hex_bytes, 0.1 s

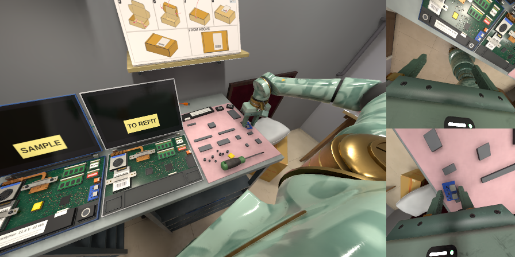R 279 451 467, 0 100 0, -99 -1 -14, 37. L -415 205 9, 0 100 0, 81 0 59, 110. Base. Head -36 46. Camera 477, 0 72 69, 100 0 0

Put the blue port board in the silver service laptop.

7FE8007FB800800800DAF800800800800800800000800800800800800
